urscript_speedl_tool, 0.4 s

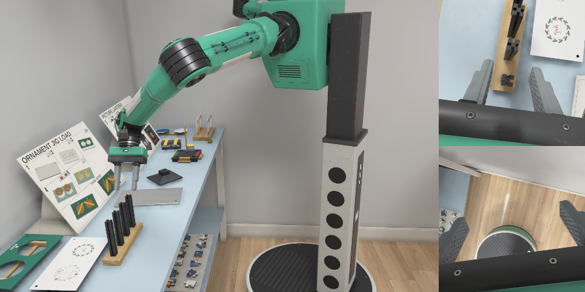R 455 172 1972, -15 93 33, 96 6 27, 110. L -312 474 1022, -7 84 -54, -99 0 12, 44. Base. Camera 637, -2 33 94, 100 5 0

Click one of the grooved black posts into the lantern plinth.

speedl(in_tool([0.000, 0.000, 0.000, 0.00, 0.00, 0.00]), a=5) # right
rq_move(0) # right
speedl(in_tool([-0.045, -0.005, 0.061, 0.00, 0.00, 0.00]), a=5) # left
rq_move(185) # left
set_base([0.000, 0.000, 0.000])
